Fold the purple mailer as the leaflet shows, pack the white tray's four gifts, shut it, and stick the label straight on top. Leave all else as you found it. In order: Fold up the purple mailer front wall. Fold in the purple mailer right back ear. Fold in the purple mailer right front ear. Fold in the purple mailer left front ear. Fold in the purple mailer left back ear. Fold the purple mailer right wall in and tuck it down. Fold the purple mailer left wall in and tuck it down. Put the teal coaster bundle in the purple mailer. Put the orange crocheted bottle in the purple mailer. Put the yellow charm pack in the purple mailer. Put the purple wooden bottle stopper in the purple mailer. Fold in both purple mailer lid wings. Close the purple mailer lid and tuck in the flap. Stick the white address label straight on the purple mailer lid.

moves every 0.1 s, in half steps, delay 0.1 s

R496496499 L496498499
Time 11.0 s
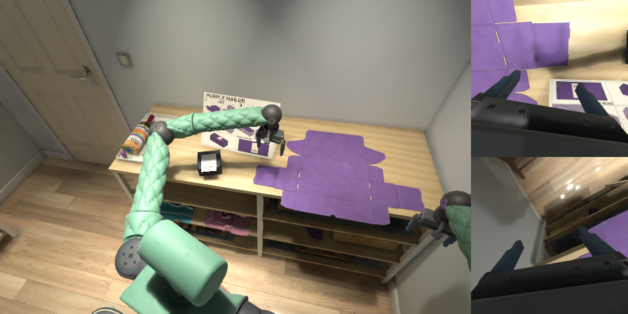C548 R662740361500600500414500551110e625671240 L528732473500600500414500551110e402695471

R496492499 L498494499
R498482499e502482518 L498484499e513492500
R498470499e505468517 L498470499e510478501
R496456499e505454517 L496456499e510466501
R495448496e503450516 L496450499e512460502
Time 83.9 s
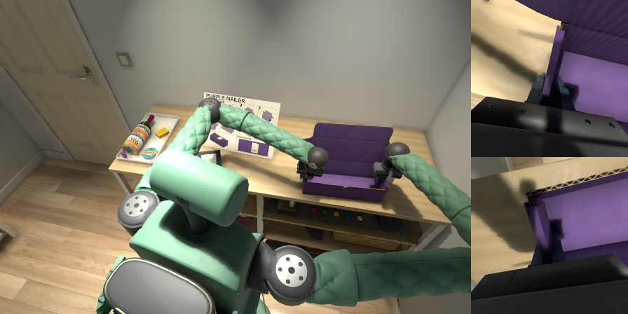C548 R652758434500600500401500517009e659677310 L568757449494595529598511482022e459678485

L490528503500500511490
L493524502502498511490
L496518501503498510492
L496518501503498510492
R498500499501498498507 L496518501503498510497
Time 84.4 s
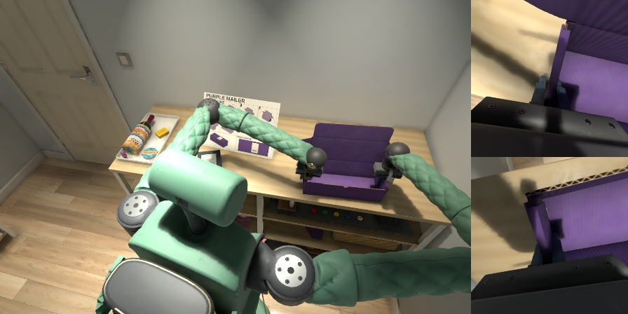C548 R652758434500600500401500517009e659677310 L567758449495596528598511482015e458679486

R500506500499500491500 L496520501
R504516499496500482500 L495524502
R507526498496500475500 L495530502
R508536496494500475507 L496530501
R506546496495500479507 L497532501
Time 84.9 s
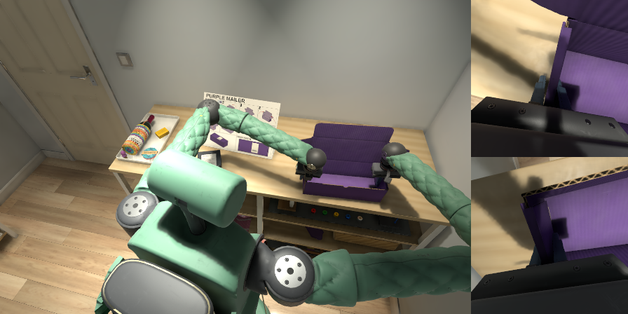C548 R653759434509600499402509518016e659677312 L567759449494596528598511482017e459680485

R505548498496500486507 L497534501
R503544497496498488507 L497534501506500508507
R503530497497498490507
R501530496
R501530496
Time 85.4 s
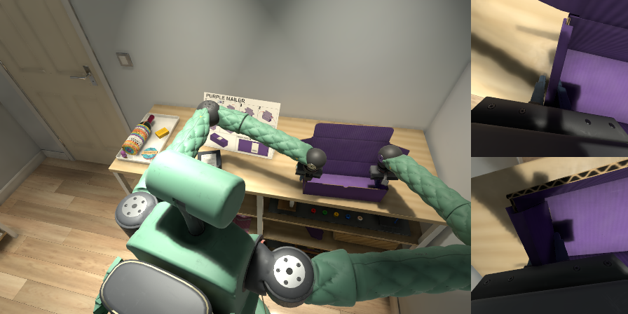C548 R653762434512599499402512517018e659678313 L567760448493596526598512482017e459681485

hold
L498532506
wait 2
R501512496496500492513 L498512506511498506513
R501494496496500492518 L498496506511498506519
R498480495497500501500 L500480506510498497500
R491466495500500511500 L502462501507500487500
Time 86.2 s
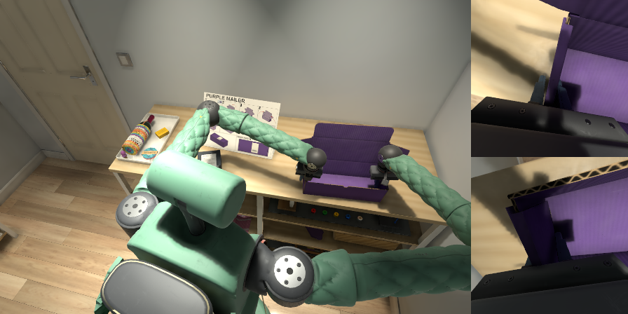C548 R654762434513599498402513517036e659678312 L567760449493596526598512482036e458680486

R485430495503502510500 L496428486e491460501
R484398497e499478497 L493402472504500495500
R487388495 L496388464
R496392499497504501500 L489394471499506502520
R520412492492524510503 L448426492490528505500
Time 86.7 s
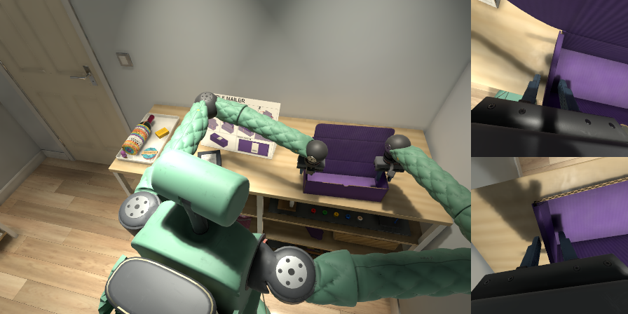C548 R651741433507600499402507519036e659673308 L567739444499596528598507481036e456666485

R546424484488548517505 L400456513480552508540
R562440480485564524500e499490515 L365478528474566508523
R565454479484570526500e500492519 L353490531474572508518
R566460483484574526500e499494525 L349496536476570508500
R560462494482574526505e499498538 L351498536480564508506
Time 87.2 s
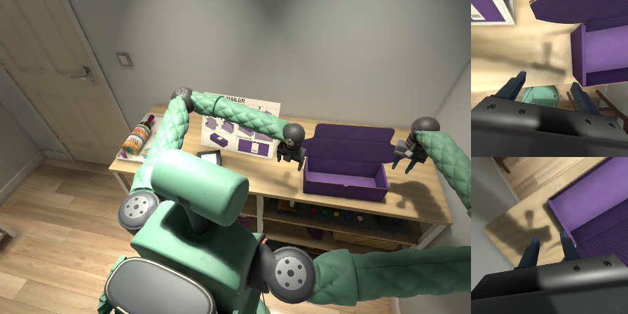C548 R665725429485598490422495562041e658670309 L539730449503599510576505435094e418669493

R551462512482574527500e498498552 L353500543485552507500
R539462529484572528500e497492563 L357500549490540505500
R528462546484572526500 L357502555495532502500
R522460557485572524505 L357500557497528501500
R518460564484572526500 L357498557499526502500e354514457
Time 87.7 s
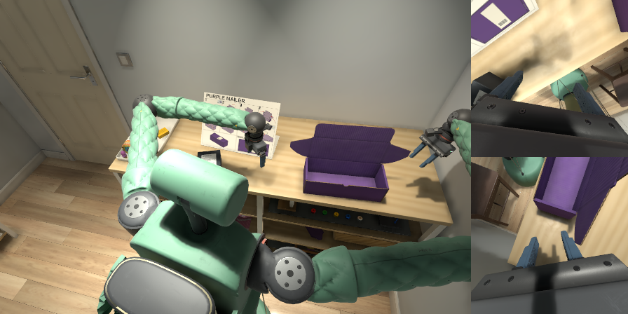C548 R677716436455589495479495598051e658668320 L503730461501600500544500410100e374674488

R516462561485568524500 L358500558500524500500e356514446
R509474539490544516500 L361500557502524501500e358514439
L359500556502524501500e372516431
L362498555499524502500e379512427
R499498497 L359498556499524502500
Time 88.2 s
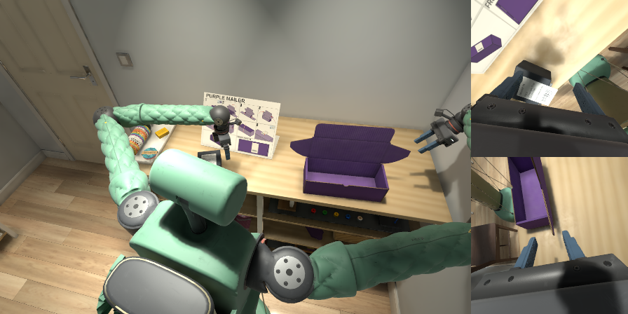C548 R680710446443582508518503598051e657668326 L466730477500600500523500403100e335676469

L363498557500524500500
L360502559500524500500
L362500555500526500500e417512417
L360498552502528501500e424504416
L358498547502534501500
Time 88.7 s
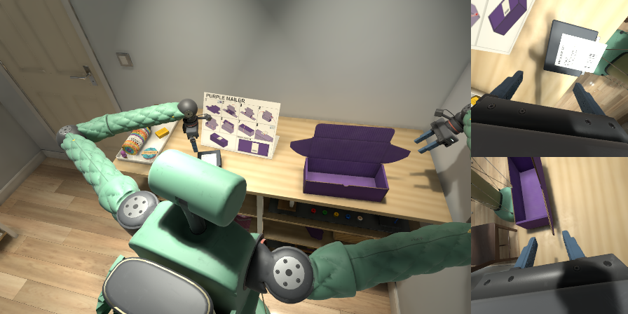C548 R680710447443582508518503598051e657667327 L430730491501600499500499400100e309679445

L354502541502542501500
L351502536499550502500
L353504531499554502500
L352504528502556501500
L355504525502558501500
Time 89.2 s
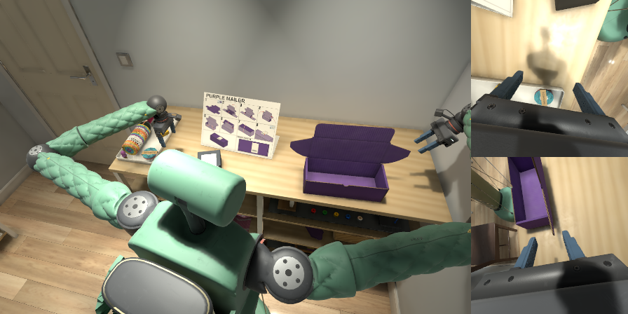C548 R680710447443582508518503598051e657668327 L392731501500600499460500408100e292683419

L360502522500556500500
L371502522500552500500
Re498500518 L417502513501534503500e490508475
L459500507501516503500
hold
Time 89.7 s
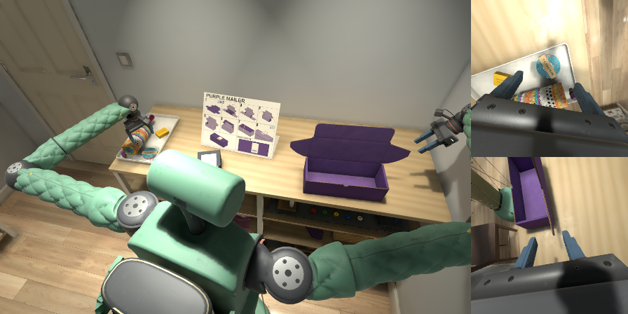C548 R679709446443582508518503598051e657667327 L362732507500600500427500432100e286684405

L500496500500502500500
hold
hold
hold
hold
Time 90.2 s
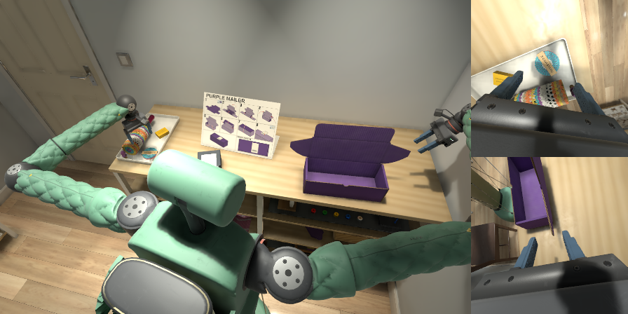C548 R679710447443582508518503598051e657667327 L361732507500600500426500433100e286684405

R501498496
R502498494 L503498497
R502498494
hold
hold
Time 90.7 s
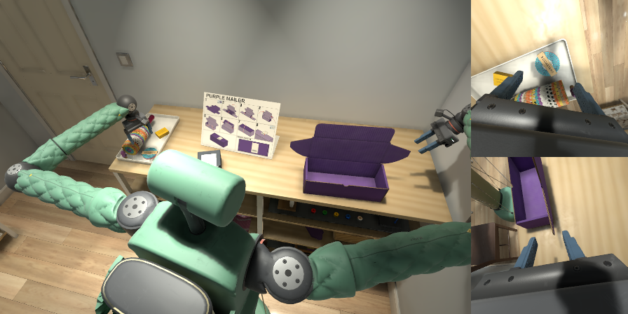C548 R680710446443582508518503598051e657667327 L362732507500600500426500433100e286684405

L501536504
L502576511
L502596511
L502594505
R499498497 L500586500
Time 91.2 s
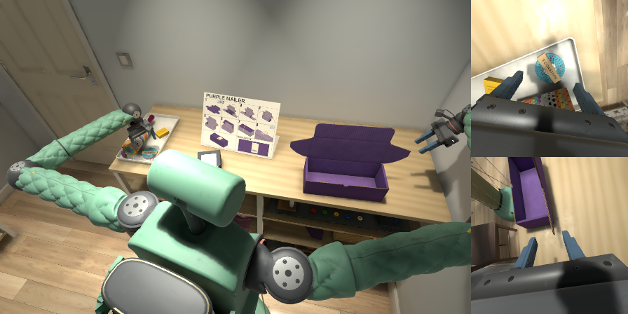C548 R680710446443582508518503598051e657667327 L362750509500600499426500433100e287684408

L499574497
L499560497
L501542498
L501522498
hold
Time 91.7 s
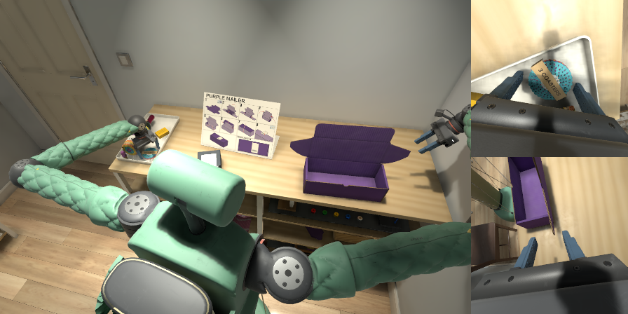C548 R680710446443582508518503598051e657667327 L362765509500600500426500433100e287684410

hold
L501496498502502501496
hold
L501496498500500500496
hold
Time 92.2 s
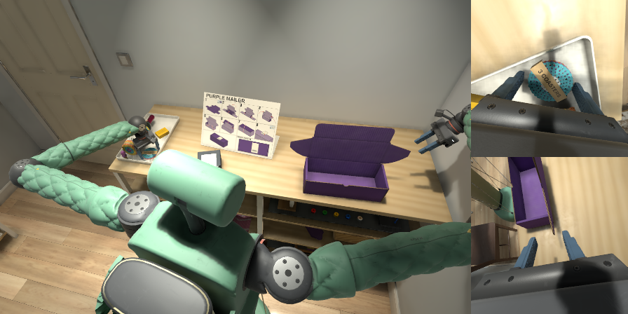C548 R680710446443582508518503598051e657667327 L362765509500600500425500433092e287684410

L499498497500500500496
L499498497
L499498497500500500496
hold
L501496498500500500496
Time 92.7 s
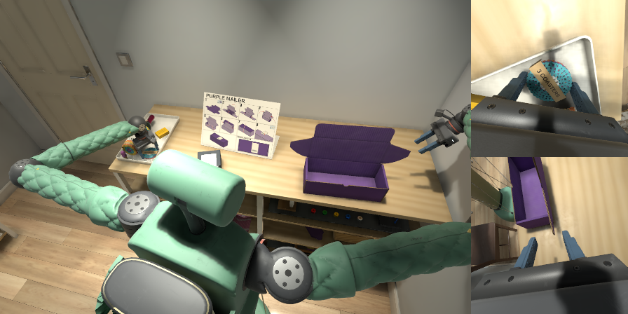C548 R680710446443582508518503598051e657667327 L362765509500600500425500433085e287684410

hold
L500494500
L500484500
L501468498
L499450497
L499440497
L499432497
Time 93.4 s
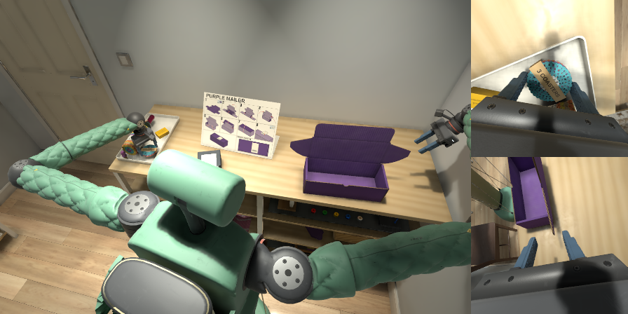C548 R680710446443582508518503598051e657667327 L362756509500600500425500433084e287684408

Re498502516 L501432498e502506507
L501456498
L501480498
hold
hold
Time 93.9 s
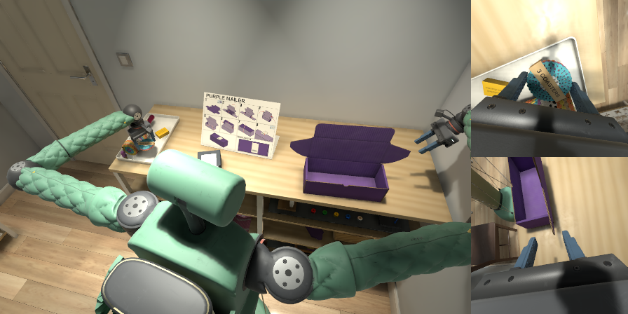C548 R680710446443582508518503598051e657667327 L362747509500600500425500433084e287684407

L532450492500504500500
L571410485500510500500
L612422478502522501500
L635466472500532500500
L649490470500536500500
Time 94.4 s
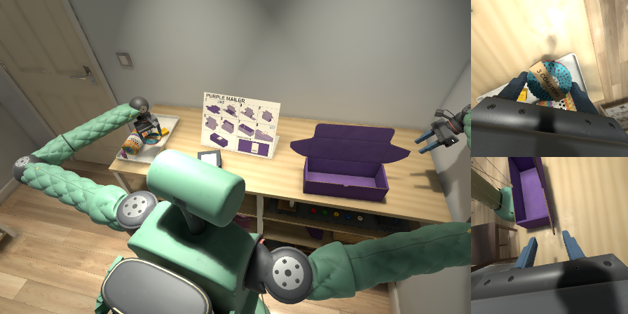C548 R680710446443582508518503598051e657667327 L383735505500600500417500445084e291683418

L651496471500536500500
L651498464498536499500e568492607
L648498459498532499500e574490607
L646496454501528498500e581488605
L643498449501524498500e590494606
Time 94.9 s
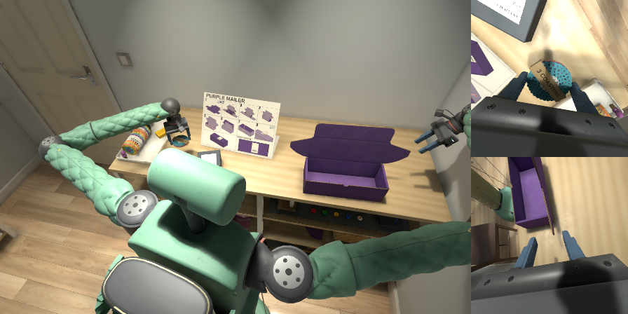C548 R680710446443582507518503598051e657667327 L421735496499600500404499472084e307681443

L645496445501520498500e597490604
L642498442498518499500
L635498442498516499500
L640498440501514498500e626490598
L636498440501514498500
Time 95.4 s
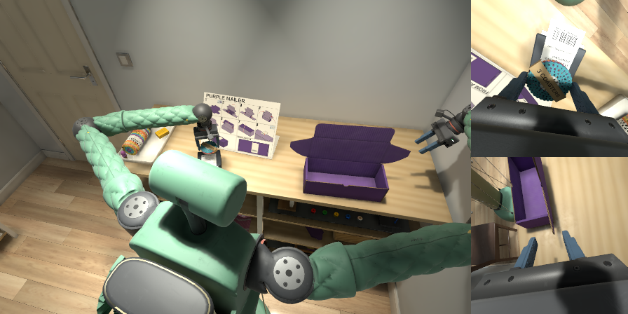C548 R680710446443582508518503598051e657668326 L459735482499600500401499487084e334678468

L639496439501514498500
L639498439498514499500e652496580
L636498440499514497500e654494568
L639498439501516498500
L635498442501514498500
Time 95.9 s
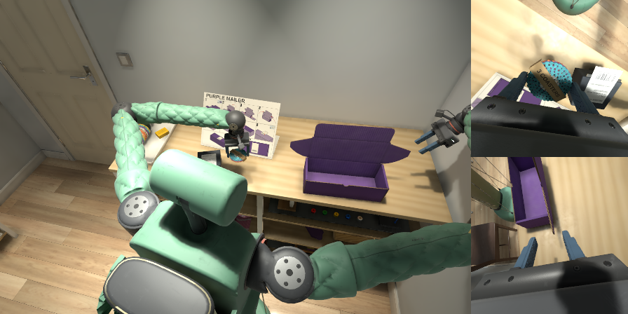C548 R680710446443582508518503598051e657667326 L496735466499600500400499501084e372676487

L637498443501514498500e667500538
L640498446501514498500
L643496451501512498500
L643496457498510499500
L645498462498508499500e660506498
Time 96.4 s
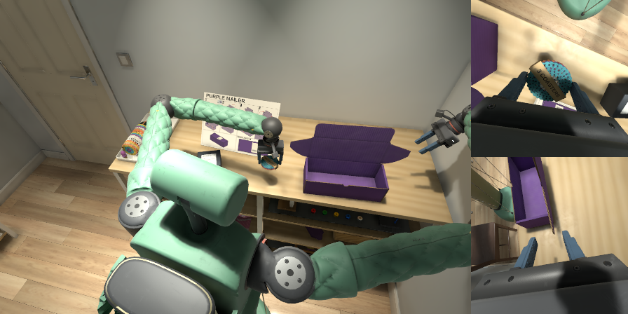C548 R680710446443582508518503598051e657667326 L533734453499600500401499512084e414676493

L647498468501506498500
L648496472
L645498475501504498500
L644500477501506498500
L635506480
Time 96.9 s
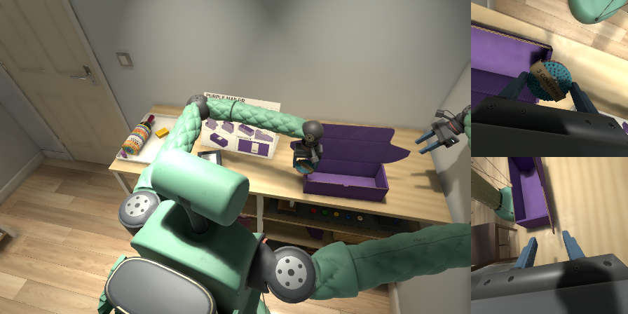C548 R680710446443582508518503598051e657667326 L572735445499600499401499517084e453676487

L594536487501504496500
L544568496
L508588503501500498500
L497586503
L496580501
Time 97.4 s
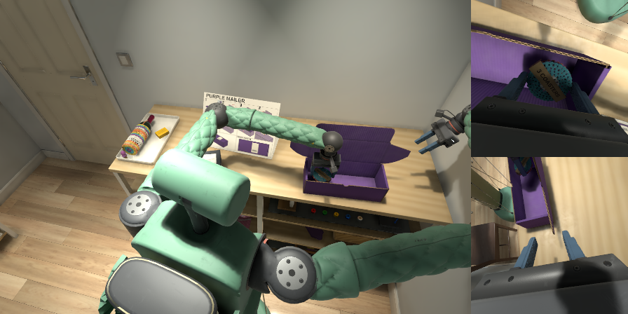C548 R680710446443582508518503598051e657667326 L586752443500600500402500518084e466686483

L498568499
L498552499
L498536499500500500510
L496518501500500500508
hold
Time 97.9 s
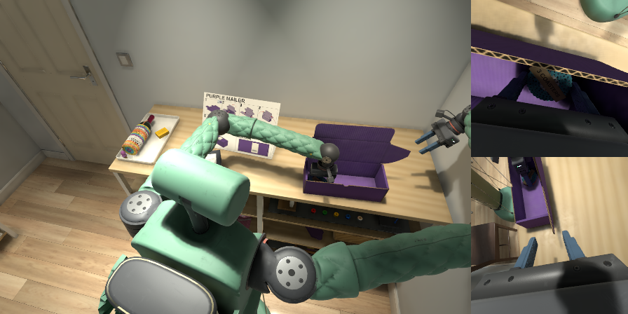C548 R680710446443582508518503598051e657667326 L586765443499600500402500518086e467693482

hold
L498496499
hold
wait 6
L496496501
L494496500
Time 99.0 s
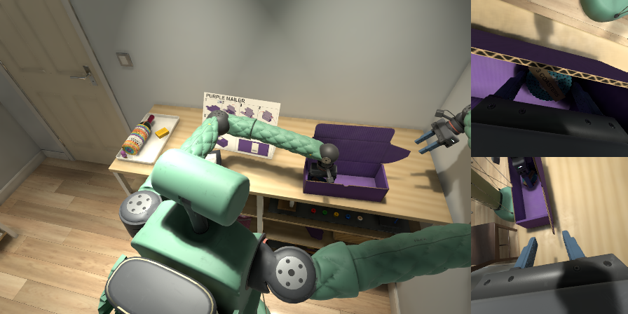C548 R680710446443582508518503598051e657667326 L586765444499600500402499518092e466693482

hold
hold
hold
L499470497
L499440497e507474498
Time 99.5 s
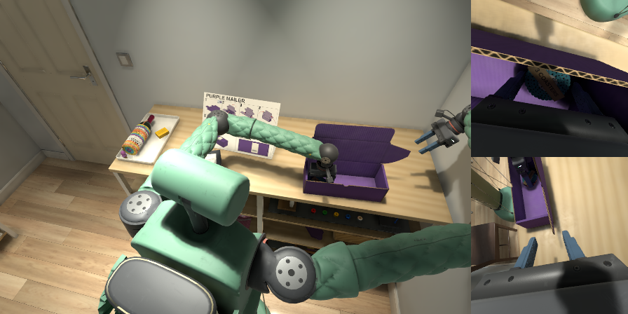C548 R680710446443582508518503598051e657667326 L585764444499600500402499518092e466692482

L498406499e506454500
Re497508527 L496390499e508446503
L496374499
L487374502500500500503
L436414507
